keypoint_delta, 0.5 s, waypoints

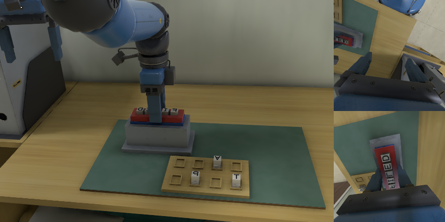R -43 423 776, 1 100 0, 16 0 99, 42. L -301 259 759, 0 100 0, -100 0 0, 94. Camera 518, -2 48 88, 100 5 0

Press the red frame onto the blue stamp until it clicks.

R500505500503500512499500488 L500501500
